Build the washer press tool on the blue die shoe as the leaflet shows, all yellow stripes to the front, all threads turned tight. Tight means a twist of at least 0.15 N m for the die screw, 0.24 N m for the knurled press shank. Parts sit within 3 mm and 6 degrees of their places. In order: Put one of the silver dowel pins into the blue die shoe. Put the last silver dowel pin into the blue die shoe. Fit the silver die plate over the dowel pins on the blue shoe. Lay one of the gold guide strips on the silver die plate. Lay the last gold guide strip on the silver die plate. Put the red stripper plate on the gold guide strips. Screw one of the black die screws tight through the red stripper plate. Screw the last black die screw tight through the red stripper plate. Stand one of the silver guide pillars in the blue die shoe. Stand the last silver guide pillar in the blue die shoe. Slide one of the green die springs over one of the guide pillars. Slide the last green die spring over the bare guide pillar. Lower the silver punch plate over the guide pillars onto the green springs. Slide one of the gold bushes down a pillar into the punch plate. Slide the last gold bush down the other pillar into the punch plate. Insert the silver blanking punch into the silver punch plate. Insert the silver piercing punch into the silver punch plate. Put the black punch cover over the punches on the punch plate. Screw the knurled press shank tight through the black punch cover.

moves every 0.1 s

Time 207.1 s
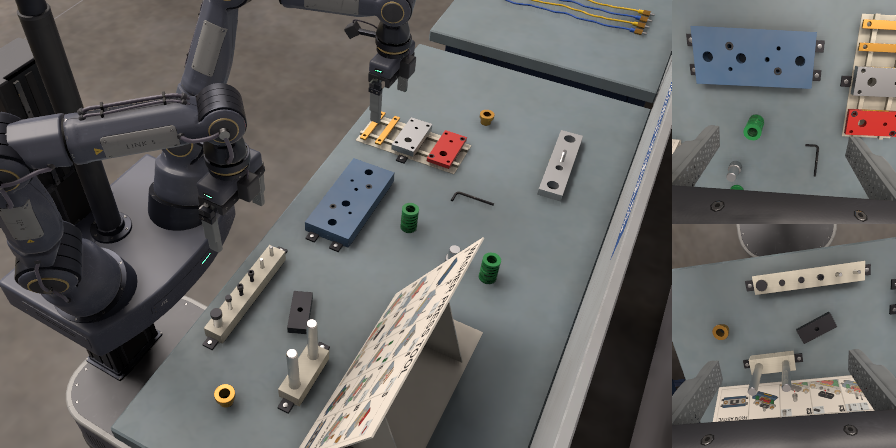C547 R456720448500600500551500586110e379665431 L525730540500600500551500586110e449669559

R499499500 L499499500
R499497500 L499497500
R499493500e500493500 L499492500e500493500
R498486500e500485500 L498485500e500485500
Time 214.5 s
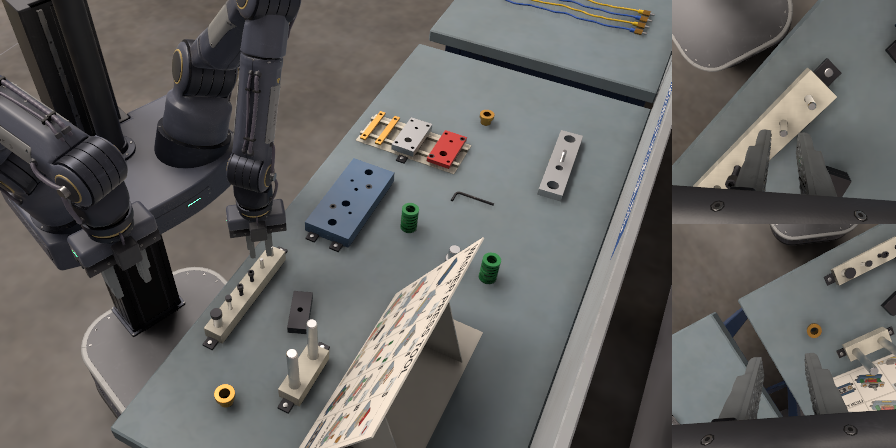C547 R421713410500600500577500564036e357636451 L459779481500600500598500517022e470650510

L500519500
L500515501
L499511501500501499478
L499506501
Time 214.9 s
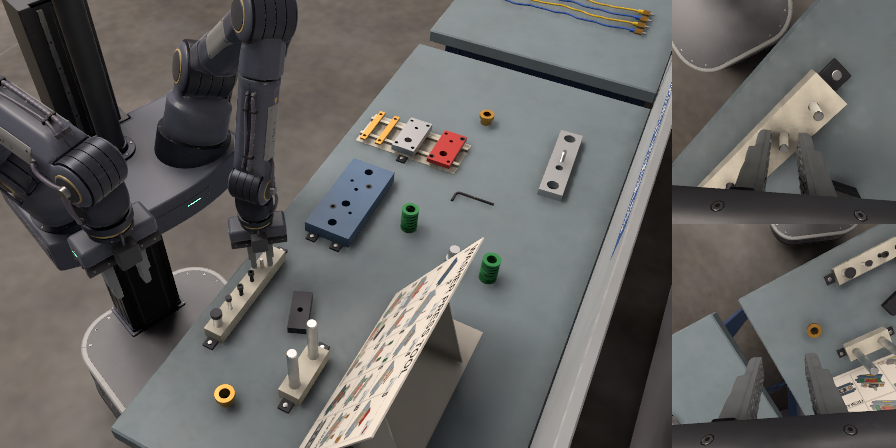C547 R421713410500600500577500564036e357635451 L458788481500600500599500517022e468655503

L500502501500500500500
hold
hold
hold
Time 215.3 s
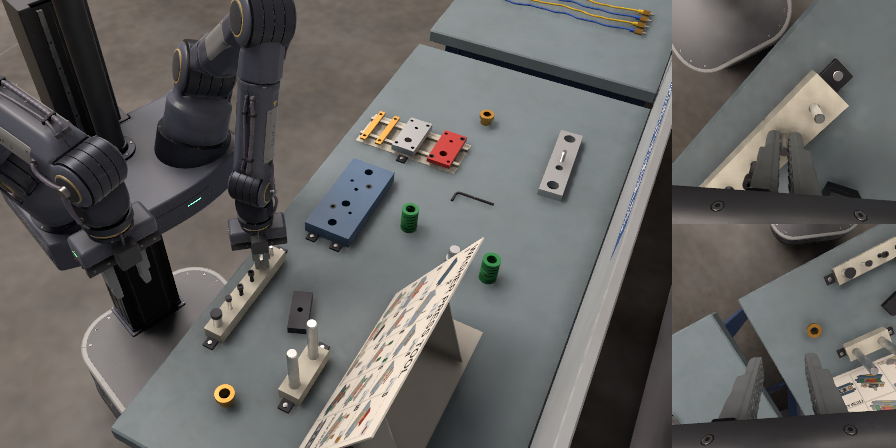C547 R421713410500600500577500564036e357635451 L458789481500600500599500517007e468655502

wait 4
L499499502
hold
hold
L500493501
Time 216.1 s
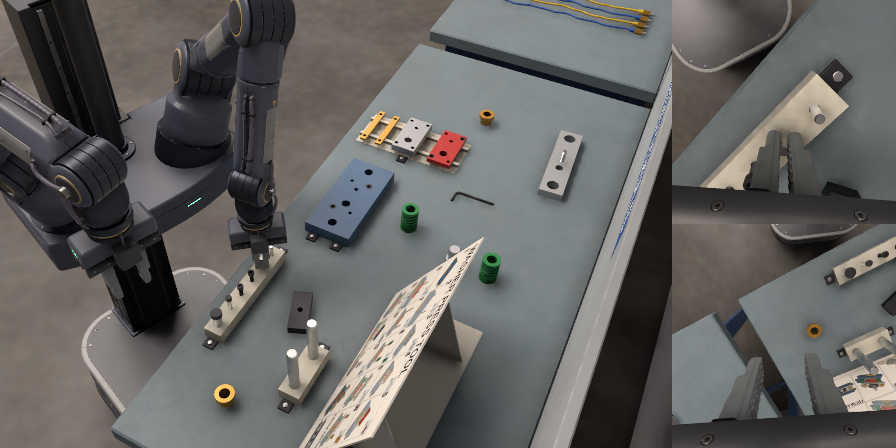C547 R421713410500600500577500564036e357635451 L458788481500600500599500517007e468655502

L499486501
L499478502
L500472502
L505471508
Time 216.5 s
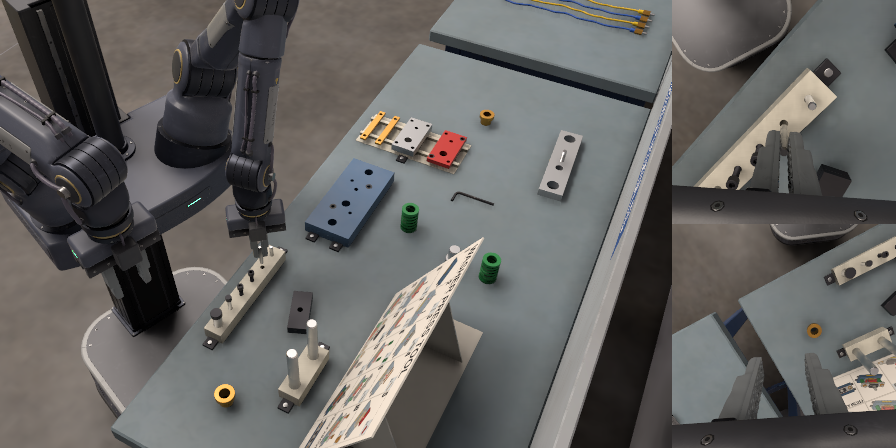C547 R420713410500600500577500564036e357635451 L459778482500600500599500517007e469649511

L511474515
L518482527
L525490536
L528497540
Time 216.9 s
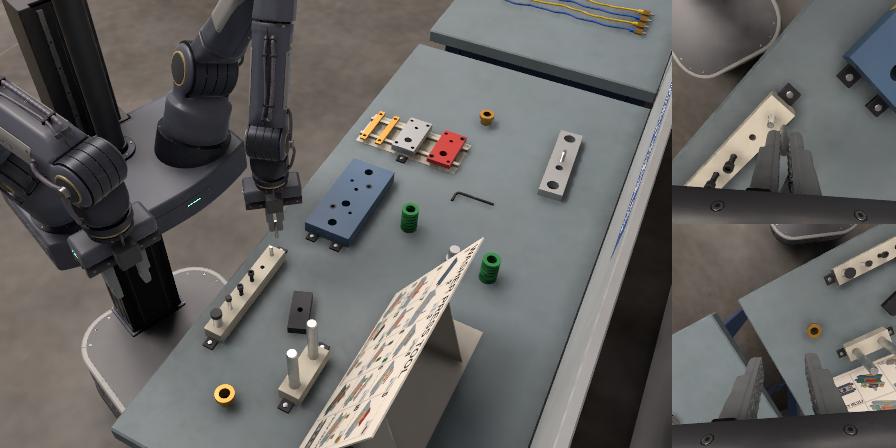C547 R421713410500600500577500564036e357636451 L468771494500600500599500517007e473643528

L529502541
L529504541
L529504541
L529504542
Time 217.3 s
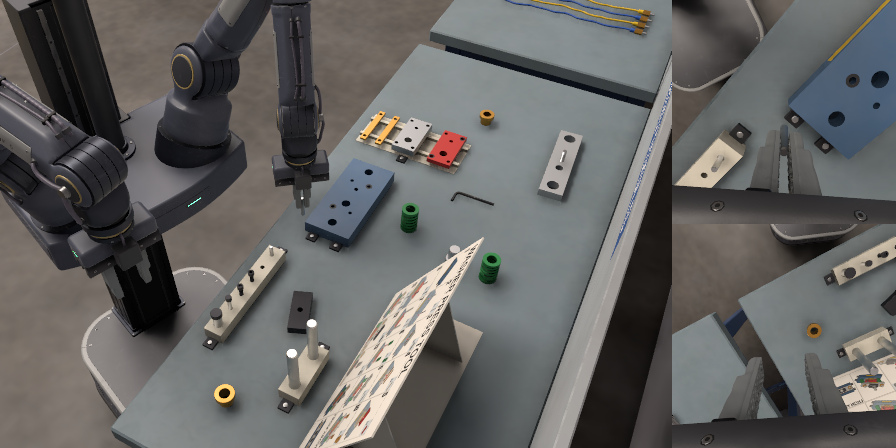C547 R421713410500600500577500564036e357636451 L481773512500600500599500517007e476643542

L528503541
L528503541
L529504541
L529504541
